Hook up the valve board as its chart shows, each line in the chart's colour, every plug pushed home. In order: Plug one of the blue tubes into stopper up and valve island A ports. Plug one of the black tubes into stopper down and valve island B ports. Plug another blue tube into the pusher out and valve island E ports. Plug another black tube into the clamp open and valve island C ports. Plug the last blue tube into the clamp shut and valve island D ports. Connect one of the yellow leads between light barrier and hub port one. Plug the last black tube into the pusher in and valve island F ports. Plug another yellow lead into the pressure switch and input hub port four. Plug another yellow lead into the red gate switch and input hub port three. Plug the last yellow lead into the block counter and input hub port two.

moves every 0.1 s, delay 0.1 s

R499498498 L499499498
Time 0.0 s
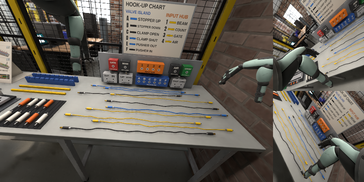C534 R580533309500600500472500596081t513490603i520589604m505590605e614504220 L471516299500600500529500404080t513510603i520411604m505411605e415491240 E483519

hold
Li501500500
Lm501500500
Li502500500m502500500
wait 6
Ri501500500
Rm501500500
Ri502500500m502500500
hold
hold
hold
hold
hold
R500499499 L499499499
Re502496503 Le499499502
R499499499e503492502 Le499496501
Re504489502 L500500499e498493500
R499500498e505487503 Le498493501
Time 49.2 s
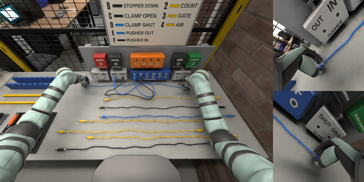C552 R584631359505600499526500596022t513522604i520556605m505557605e585605266 L412630365495600500500500400022t513478604i520443605m506443605e398592270 E500545

R500499499
R500499499500501500500
hold
hold
Rt500502500i500499500m500497500 Lt500498500i500503500m500503500
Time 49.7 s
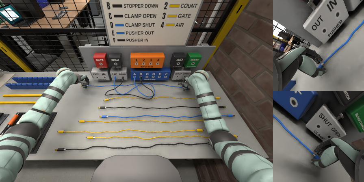C552 R584631360505600499527500596022t513522604i520556605m505557605e585605266 L411631366495600500500500400022t513478604i520443605m506443605e398592270 E500545

Rt500504500i500496500m500495500 Lt500496500i500505500m500505500
Rm500495500
Rt500505500i500496500m500495500 Lt500497500i500506500m500505500
Rt500504500i500496500m500495500 Lt500497501i500506500m500505500
Rt500505500i500496500m500495500 Li500506500m500505500
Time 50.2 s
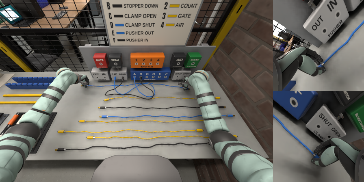C552 R584631360505600499527500596015t513525604i520552605m505552605e585605266 L411630366495600500500500400014t513475604i520447606m506448605e398592270 E500545

Rt500505500i500496500m500495500 Lt500496500i499507499m500505500
Rt500501500i500496501m500500499 Lt500500499i499507500m499500500
Ri500496500 Li500507499m500500499
Rt500500499i500495500 Lt500495499i500502499m500503499
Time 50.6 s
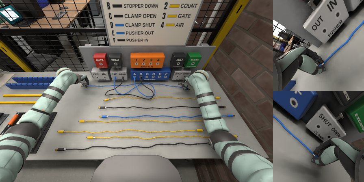C552 R584630360505600499527500596009t513527605i520548605m506549606e585605267 L411630366495600500500500400008t513474605i520453606m506451606e398592270 E500545

Rt500506498i499498499m500497499 Lt501486496i499504497m500507497
Rt501514496i498495498m500494498 Lt502479493i498505496m499510496
Rt502521493i498493496m499491496 Lt502479492i497508496m499510495
Rt502521493i498491496m499490496 Lt502480493i498508497
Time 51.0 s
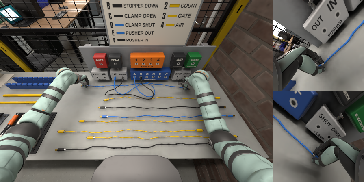C552 R584631360505600499527500596008t512527604i520546606m506549605e585605266 L411631366495600500500500400006t513473604i520454605m506452605e398592270 E500545

R500499498 L500499498
R500497493 L500497491
R499495486 L501495483
R498492478 L502492474500501500500
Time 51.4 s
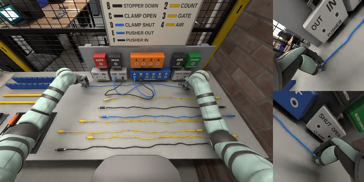C552 R584630358505600499527500596006t512529604i521546605m505549606e585605265 L411630364495600500500500400006t513472604i520454605m506452605e397592268 E500545

R498489471500499500500 L503489467
R498488465500498500500 L503487459
R497487461500497500500 L504487454499502500500
R495486459499495500500 L506486451499504500500e483501466
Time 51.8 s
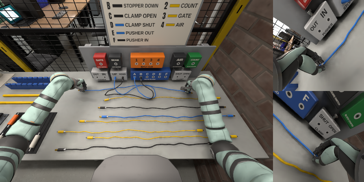C552 R583627346505600499525499597006t512529604i521546605m505549606e586610256 L413627350495600501500500400006t513471604i520454605m506452605e390594257 E500545

R493486459498492500500 L507486452498506500500e484498467
R492487465498488499500 L506487459498510501500
R492488473498484499500 L505488468498512501500
R492491482498482499500 L505490480498513501500
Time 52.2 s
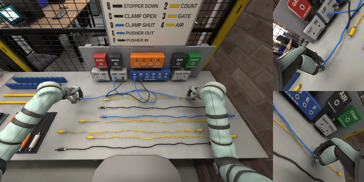C552 R580621330506600499513500599006t512529604i521547605m505549606e587614245 L415621331493600500490500401006t513471604i520454605m506452605e383593243 E500545

R491493490498482499500 L504492489497514501500
R490494495497482499500 L504492495497514501500
R489493499497482499500 L505493498498513501500
R488494501498482500500 L506494500499513500500
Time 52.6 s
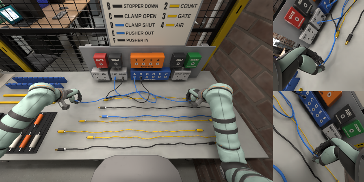C552 R576618325509600498486503599006t512529604i521547605m505549606e591613243 L417618325491600499470496405006t513471604i520454605m506452605e378588240 E500545

R486494502499482500500 L507494502499513500500
R485495503499482499500 L508495504498513501500
R485495504498482499500 L508495505498513501500
R484495506498482500500 L509495506499513501500
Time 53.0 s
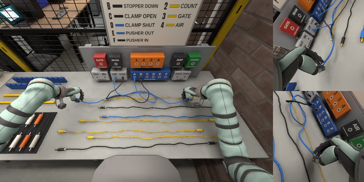C552 R569616326511599499460506591006t512529604i521547605m505549606e594610248 L420616326490599498451494413006t513471604i520454605m506452605e378586244 E500545

R484495507499482500500 L510495506499513501500e505500515
R484495507499483499500 L509495507499513501500e506501516
R483495508498483499500 L510495508499513501500
R483496509498482500500 L510495509499513501500
